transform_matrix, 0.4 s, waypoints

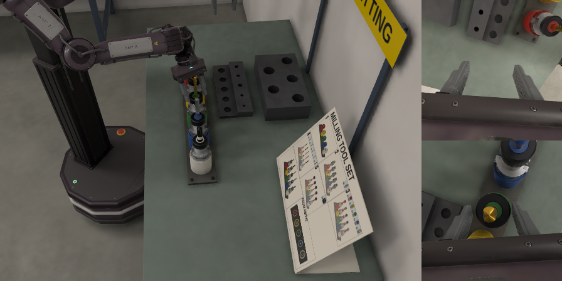R 511 53 160, 40 -23 -89, -50 -87 0, 58. L 455 362 315, 0 0 -100, -66 -76 0, 65. Base. Camera 1076 -816 1174, -32 55 -78, 87 49 -1
right matrix: 0.771 -0.495 0.400 0.511 -0.439 -0.869 -0.228 0.053 0.461 0.000 -0.888 0.160; gripper: 0.058
left matrix: 0.755 -0.655 0.002 0.455 -0.655 -0.755 -0.002 0.362 0.003 0.000 -1.000 0.315; gripper: 0.065
base: 0.000 0.000 0.000

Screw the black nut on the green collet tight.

right matrix: 0.872 0.176 0.457 0.509 0.157 -0.984 0.081 0.048 0.464 0.001 -0.886 0.160
left matrix: 0.755 -0.656 0.003 0.454 -0.656 -0.755 0.000 0.361 0.002 -0.002 -1.000 0.315
